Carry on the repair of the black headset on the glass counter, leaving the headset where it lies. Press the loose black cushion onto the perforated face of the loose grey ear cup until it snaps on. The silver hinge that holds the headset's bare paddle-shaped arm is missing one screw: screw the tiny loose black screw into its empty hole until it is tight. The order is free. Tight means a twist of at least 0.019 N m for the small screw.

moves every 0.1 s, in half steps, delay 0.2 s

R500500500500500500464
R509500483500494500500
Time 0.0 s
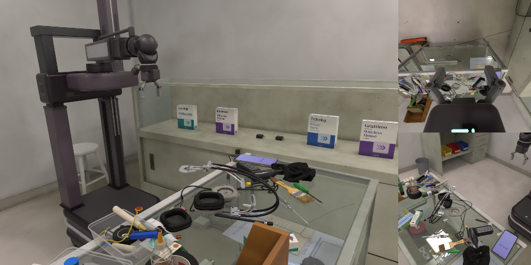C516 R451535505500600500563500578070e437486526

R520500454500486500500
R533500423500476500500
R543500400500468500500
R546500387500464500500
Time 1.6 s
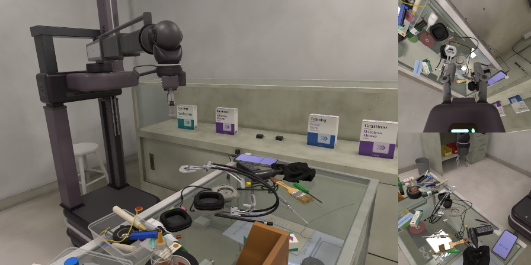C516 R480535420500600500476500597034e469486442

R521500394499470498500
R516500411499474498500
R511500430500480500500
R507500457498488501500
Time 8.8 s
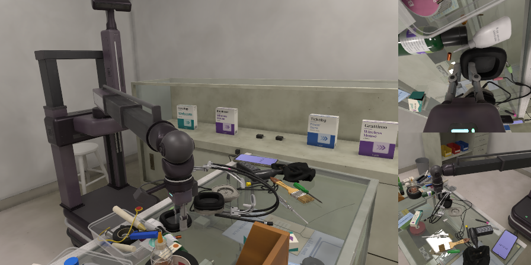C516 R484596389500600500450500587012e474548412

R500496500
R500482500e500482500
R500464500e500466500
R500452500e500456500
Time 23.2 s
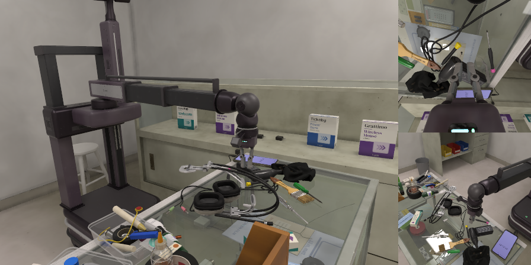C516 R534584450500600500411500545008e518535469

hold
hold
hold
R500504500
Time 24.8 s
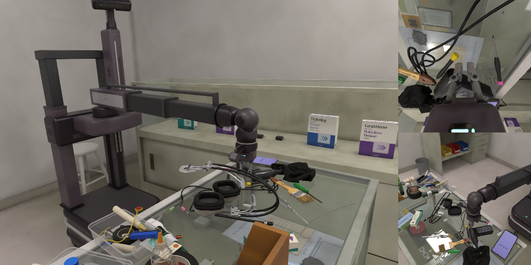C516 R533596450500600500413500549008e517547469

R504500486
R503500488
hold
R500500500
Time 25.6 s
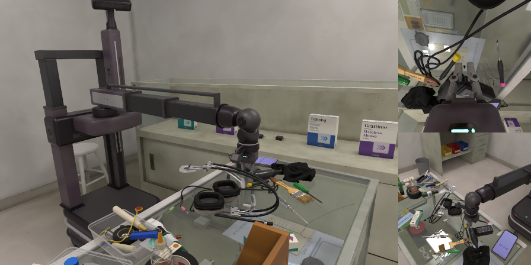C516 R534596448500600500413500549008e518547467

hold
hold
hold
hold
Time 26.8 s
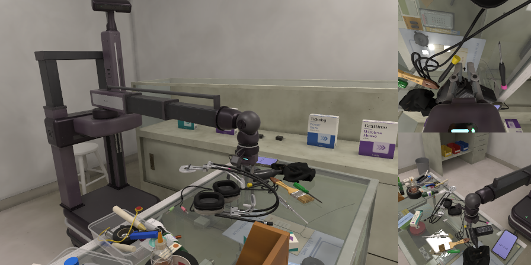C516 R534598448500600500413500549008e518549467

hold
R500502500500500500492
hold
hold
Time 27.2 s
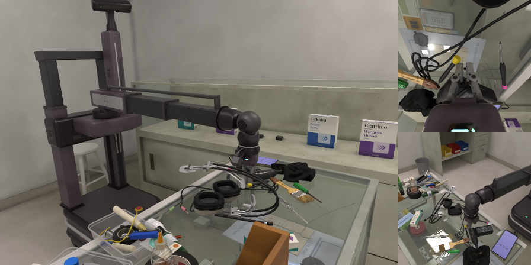C516 R534598448500600500413500549004e518549467

hold
R498498501
R498488501e500488500
R500474500e502474499
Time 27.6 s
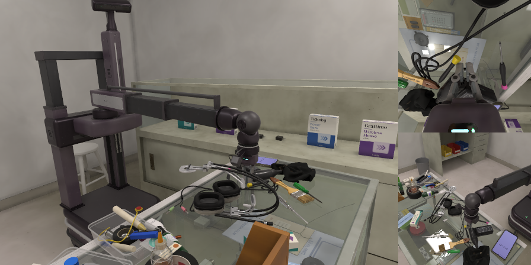C516 R534598448500600500413500549004e518549467

R500468500e502470499
R500478500e502478499
hold
hold
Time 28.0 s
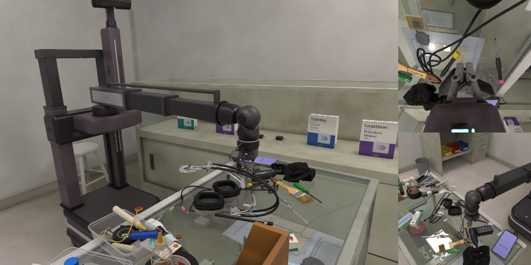C516 R534593448500600500413500549004e518544467

hold
hold
hold
hold
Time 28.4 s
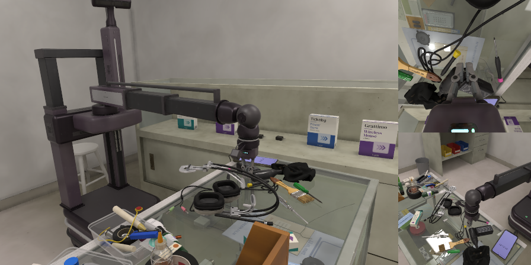C516 R534593448500600500413500549004e518544467

hold
hold
hold
R498498501503522490500
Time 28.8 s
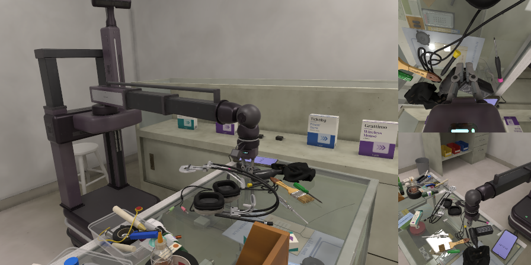C516 R534593448500600500413500549004e518544467

R494498502505548481500
R488494504509568473500
R488492504514580466500
R488486504520584464500
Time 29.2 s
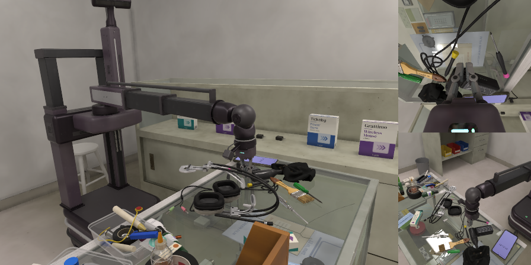C516 R533592448513599502433507574004e511544467

R488482504526586465500
R487478500531586465500
R486474498534582466500
R484472500538580468500
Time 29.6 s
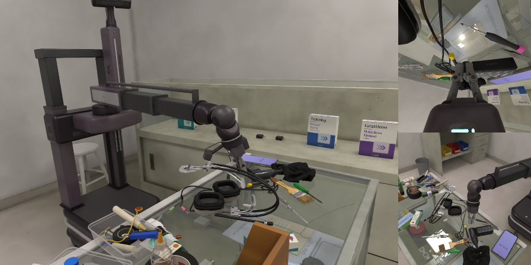C516 R531588449540592502493501600004e496544468

R482468499542578467500
R479466496547576466500
R478464494548574464500
R474460493553572464500
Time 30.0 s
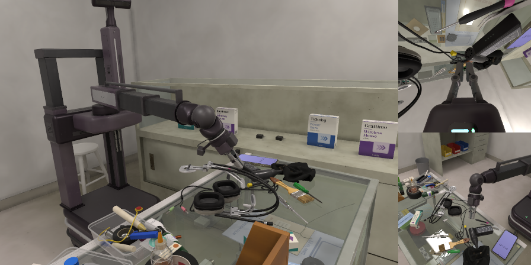C516 R527582449562578499545466583004e482544470

R472460494556570464500
R470458491559566461500
R467458488560564460500
R465458487563560461500
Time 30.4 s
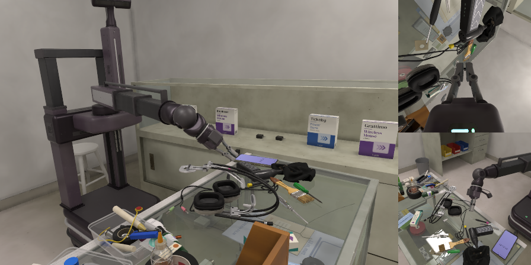C516 R521573447579560490560426530004e469544473

R462458487565558459500
R458458485566554458500
R456458483568552457500
R454460480569548456500
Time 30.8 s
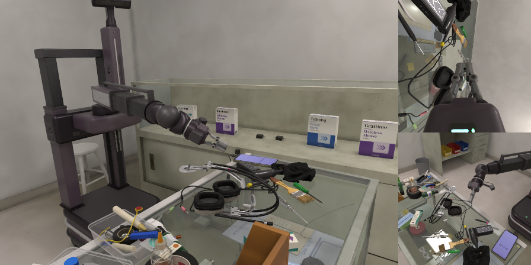C516 R512564444588542478534412467004e457544476

R454462480571546454500
R451466477573542453500
R453470473573538453500
R466480463572532459500
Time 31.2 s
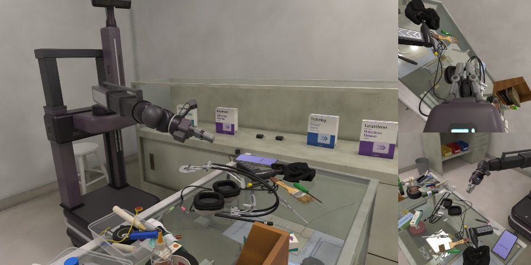C516 R502556439590526465487439421004e447544479

R480490455568524464500
R487496454557516473500
R493500465542510479500
R498500481523506490500
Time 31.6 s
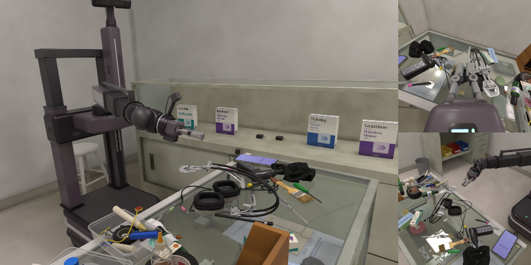C516 R496554430589521460461490409004e442544473

hold
hold
hold
hold
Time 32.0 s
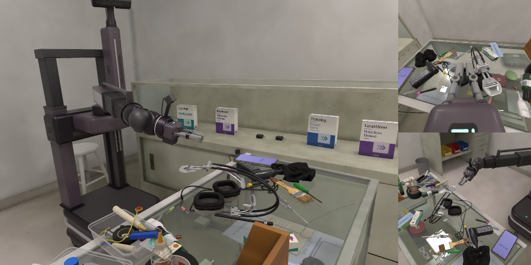C516 R496554428589520459458501409004e442544471

hold
hold
hold
hold
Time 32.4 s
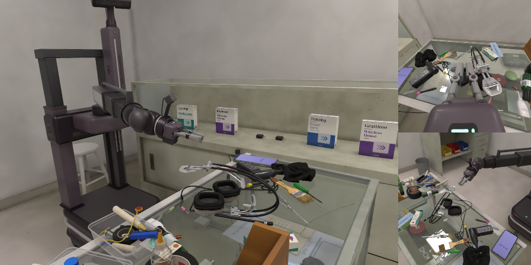C516 R496554428589520459458501409004e442544471

R506498475
R511498453503502500500
R514500440
R514500446500502500500
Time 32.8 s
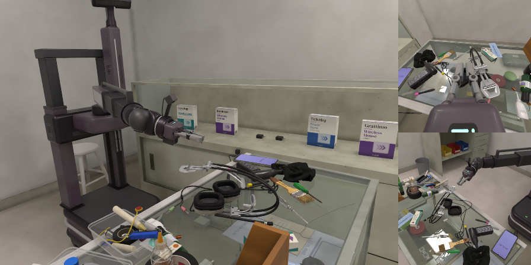C516 R497554423589521459458502409004e444543466

R507500467
hold
R498498501500502500500
R501500502
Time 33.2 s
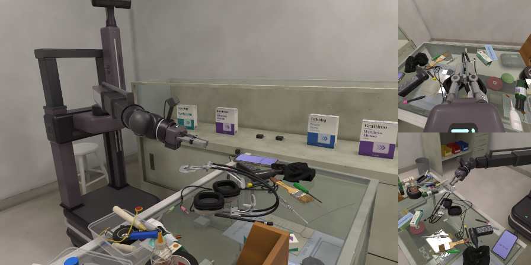C516 R498554416588521458457502410004e446544459

hold
hold
R500510500e499510498
R500526500e499528498
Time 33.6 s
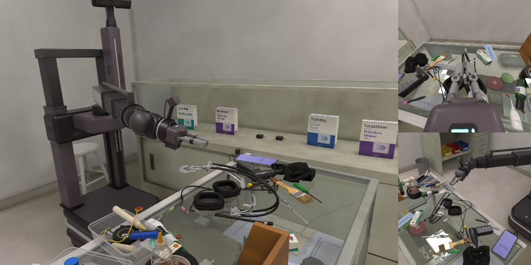C516 R499554416588521458456502410004e446544459

R500542500e499540498
R500546500e499544498
R500540500e499542498
R500526500e499526498
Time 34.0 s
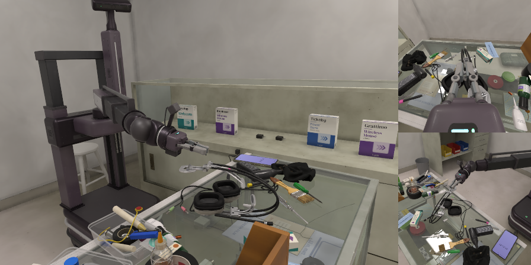C516 R499561416588521458456502410004e446551459

hold
hold
hold
hold
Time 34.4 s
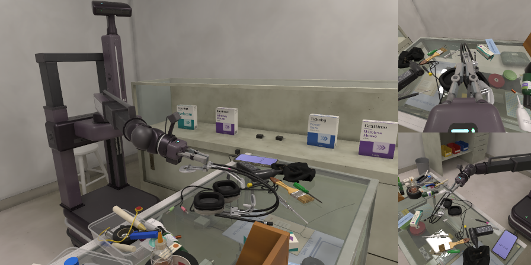C516 R499565416588521458456502410004e446554459

hold
hold
hold
hold
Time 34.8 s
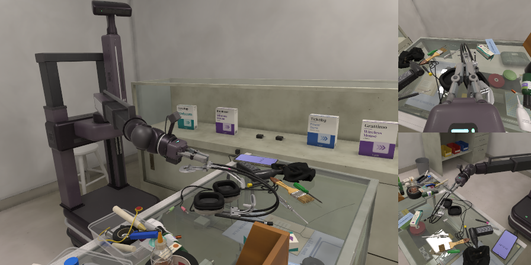C516 R499565416588521458456502410004e446554459

hold
hold
hold
hold
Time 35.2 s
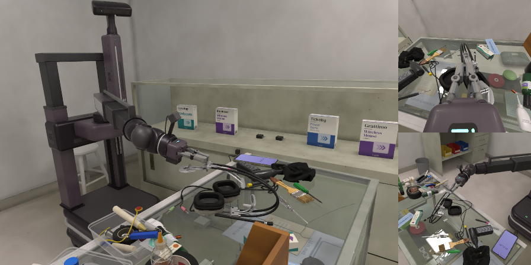C516 R499565416588521458456502410004e446554459

R500500503
hold
R501498502
hold
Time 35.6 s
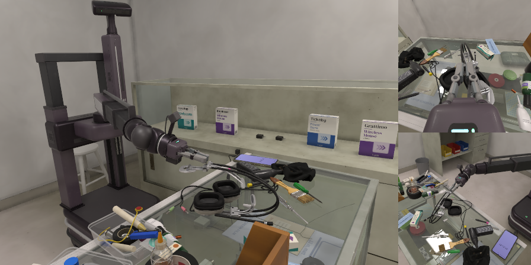C516 R499565416588521458456502410004e446554460

hold
R500500500
hold
hold
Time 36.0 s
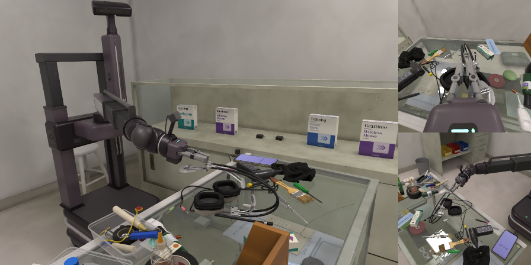C516 R499565416588521458456502410004e446554460

R499500498
hold
hold
hold
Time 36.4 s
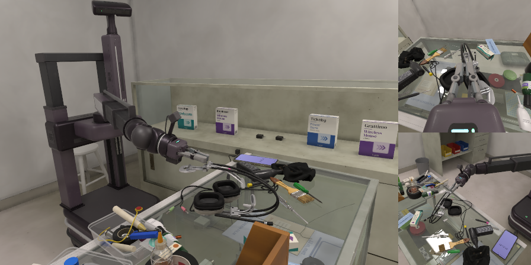C516 R499565416588521458456502410004e446554460

R500502500
R500508500e500508500
R500512500e500514500
hold
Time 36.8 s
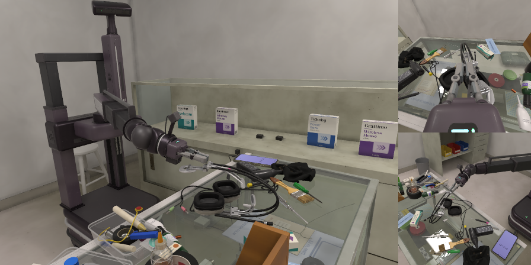C516 R499565416588521458456502410004e446555460

hold
hold
hold
hold
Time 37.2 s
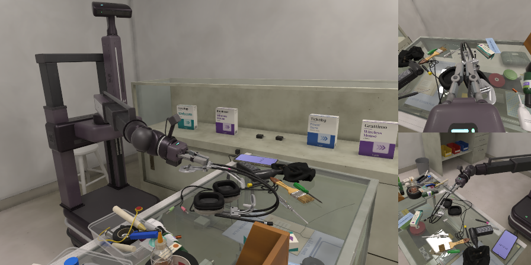C516 R499566416588521458456502410004e446556460

hold
hold
hold
R500500500500500500510
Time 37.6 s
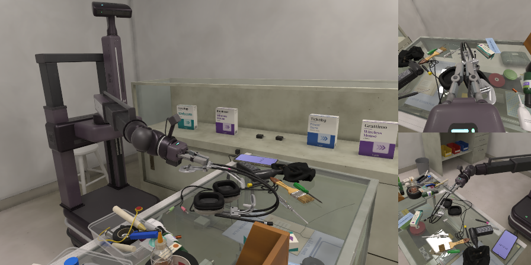C516 R499566416588521458456502410004e446556460

R500500500500500500504
hold
hold
hold
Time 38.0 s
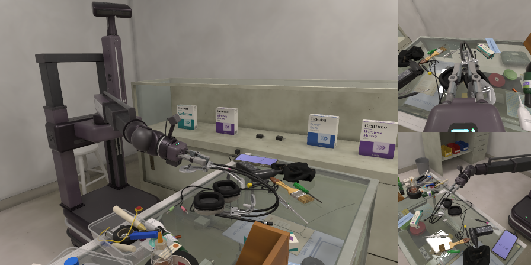C516 R499566416588521458456502410010e446556460

hold
hold
R500496500
R500486500e500486500
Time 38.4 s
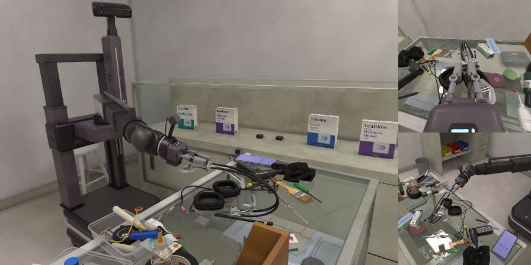C516 R498566416588521458456502410010e446556460

R500470500e500470500
R500460500e500460500
R500460500e500462500
R500474500e500474500
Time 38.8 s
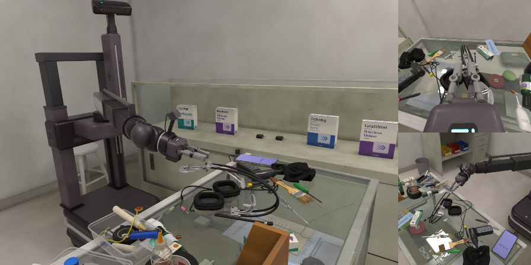C516 R499561416588521458456502410010e446551460

hold
hold
hold
hold
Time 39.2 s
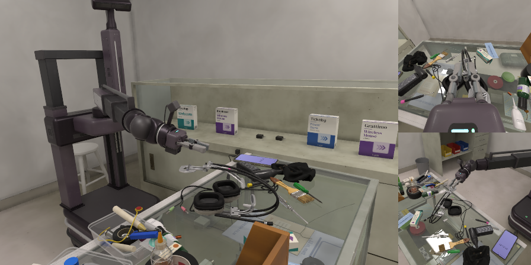C516 R499558416588521458456502410010e446547460

hold
hold
hold
hold
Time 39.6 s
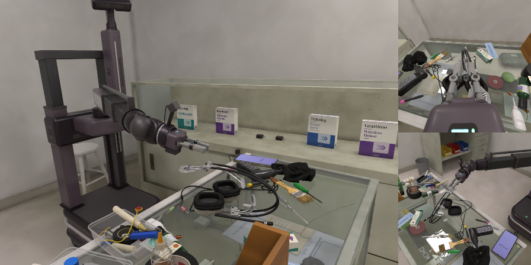C516 R499558416588521458456502410010e446547460

hold
R498500532483496508511
R493500566465492517500
R497504584445486530500
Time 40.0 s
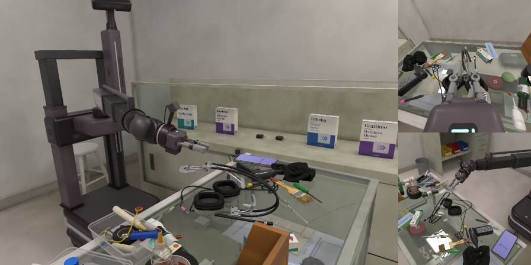C516 R498558418588521458457497410010e445547462

R503514579428484544500
R516520559421482552500
R525522539419480556500
R532524521419478559500
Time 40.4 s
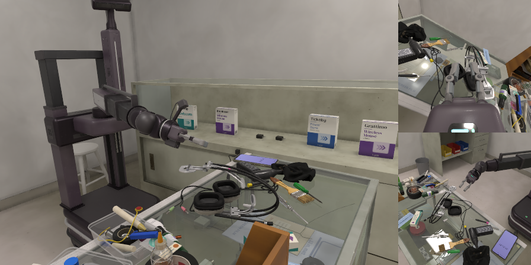C516 R499560435586526456477443421021e446547478

R532524515419478561500
R531520511420478560500
R531516511420476560500
R530514509423472561500
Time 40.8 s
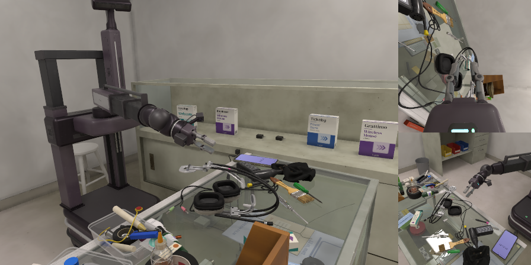C516 R506565438579535451522408469021e455547484

R531512511424472562500
R531512511424470562500
R534510514428468564500
R532512515429464566500
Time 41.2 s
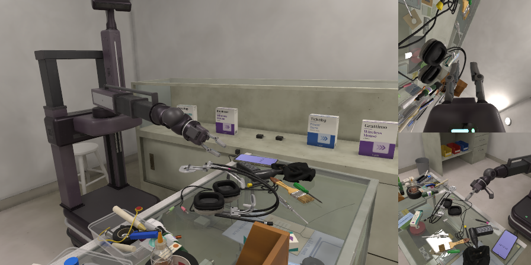C516 R513567441573541444563428529021e464548489

R533514520434462568500
R530520522438460569500
R529522523440458573500
R523526523445458576500
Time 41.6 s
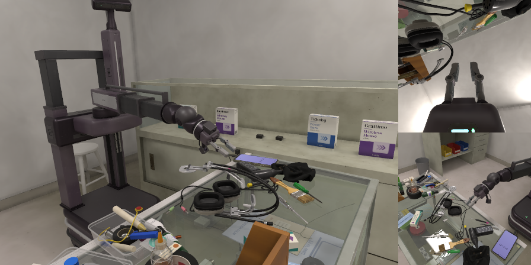C516 R520571445566547442570490571021e473548493

R520528522449456578500
R516530523455454579500
R510532523459454581500
R504532522463454582500
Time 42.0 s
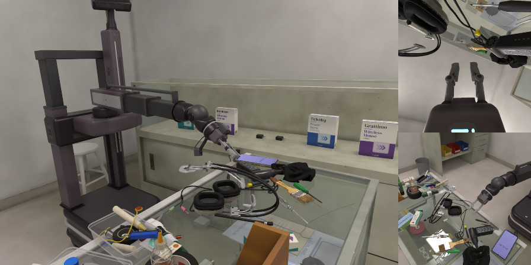C516 R525577450554560441530551580021e482547498

R498530520467454584500
R494524518470452585500
R491518517471452586500
R488512517475454588500
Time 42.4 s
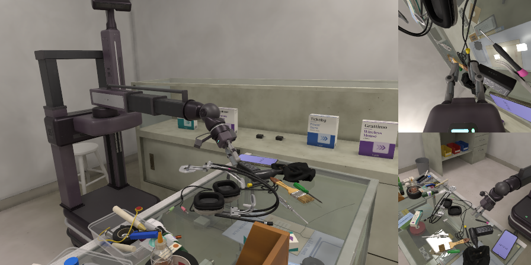C516 R525583454533573439463569563021e492547502

R484504515479456590500
R483496514484460586500
R484490512488464578500
R487488510493472562500
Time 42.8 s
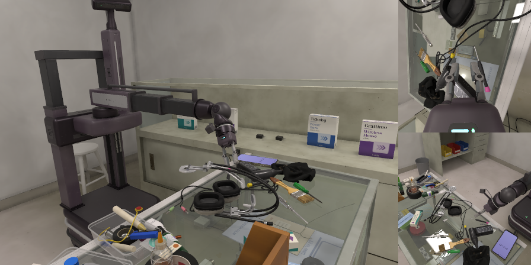C516 R521584458504575433411533532021e502548507

R492490509496480547500
R494494505498490527500
hold
hold
